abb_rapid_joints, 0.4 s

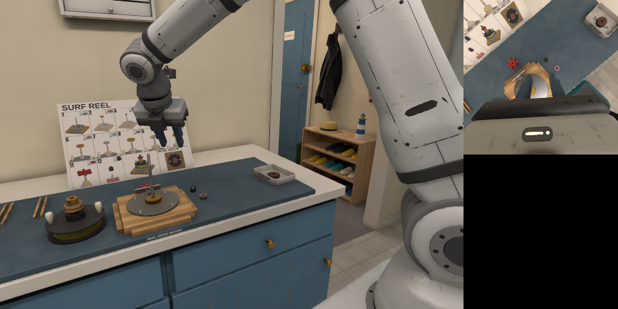R joints -29 22 98 -35 55 -91, 602 182 198, 38 -33 -86, -65 -76 0, 35. Torso joints 521. Camera -42 404 381, 80 -50 -31, -53 -85 -1
MoveAbsJ [-29.1,21.6,97.8,-35.2,54.8,-90.8], vmax, fine, tool0;
g_MoveTo 34.8;
Set_torso [521.3];

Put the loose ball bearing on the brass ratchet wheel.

MoveAbsJ [-24.0,24.2,108.7,-43.1,41.8,-83.6], vmax, fine, tool0;
